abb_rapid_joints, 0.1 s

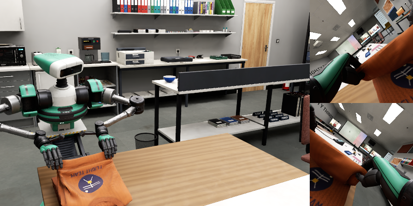R joints 98 59 -106 118 -8 -51 101, 618 -152 168, 64 10 -76, 75 11 65, 2, tips 24 44 121, 22 64 126, 4 59 125, -13 54 121, -28 56 109. L joints 89 46 -96 115 -4 -63 93, 621 81 167, 64 -6 -77, -76 9 -64, 4, tips 13 -42 122, 18 -61 126, 4 -61 125, -13 -58 122, -28 -56 109. Torso joints 188. Base. Camera 1932 -373 819, -84 47 -26, 48 88 1
T_ROB_R: MoveAbsJ [98.0,59.4,-106.2,118.5,-7.7,-50.7,100.6], vmax, fine, tool0;
T_ROB_R: g_MoveTo 2.4;
T_ROB_R: Set_thumb [23.8,44.4,121.5];
T_ROB_R: Set_index [21.9,64.3,126.5];
T_ROB_R: Set_middle [4.1,59.1,125.3];
T_ROB_R: Set_ring [-12.6,53.9,121.3];
T_ROB_R: Set_little [-27.7,55.9,109.2];
T_ROB_L: MoveAbsJ [89.4,46.1,-96.1,115.1,-4.1,-63.3,93.4], vmax, fine, tool0;
T_ROB_L: g_MoveTo 4.3;
T_ROB_L: Set_thumb [13.5,-41.7,122.4];
T_ROB_L: Set_index [18.5,-61.2,125.6];
T_ROB_L: Set_middle [3.7,-60.8,124.9];
T_ROB_L: Set_ring [-13.0,-57.9,122.3];
T_ROB_L: Set_little [-28.0,-56.5,108.8];
Set_torso [188.1];
Set_base [0.0,0.0,0.0];

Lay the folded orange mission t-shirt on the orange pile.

T_ROB_R: MoveAbsJ [95.3,61.1,-108.1,122.6,-9.9,-53.4,101.4], vmax, fine, tool0;
T_ROB_R: g_MoveTo 0.0;
T_ROB_R: Set_thumb [20.5,70.0,107.3];
T_ROB_R: Set_index [20.1,40.4,117.2];
T_ROB_R: Set_middle [4.4,49.6,121.1];
T_ROB_L: MoveAbsJ [86.5,47.6,-98.0,119.2,-6.1,-66.3,95.1], vmax, fine, tool0;
T_ROB_L: g_MoveTo 0.0;
T_ROB_L: Set_thumb [19.2,-71.3,106.5];
T_ROB_L: Set_index [19.5,-40.5,117.3];
T_ROB_L: Set_middle [4.3,-50.9,120.5];
T_ROB_L: Set_ring [-12.4,-55.9,121.6];
T_ROB_L: Set_little [-27.9,-56.4,108.8];
